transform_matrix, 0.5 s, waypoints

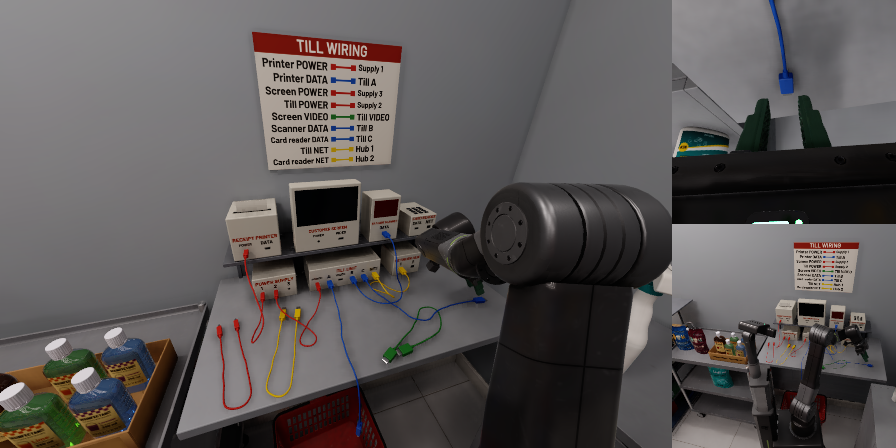R 503 331 985, 46 -20 -86, 38 92 0, 27. Base. Head 60 24. Camera -122 82 1426, 46 79 -41, 86 -51 0
matrix: -0.798 0.385 0.463 0.503 0.331 0.923 -0.195 0.331 -0.503 -0.002 -0.865 0.985; gripper: 0.027
base: 0.000 0.000 0.000
head: 1.041 0.419

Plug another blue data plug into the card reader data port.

matrix: -0.799 0.385 0.463 0.530 0.331 0.923 -0.195 0.324 -0.502 -0.002 -0.865 0.936
head: 1.038 0.420
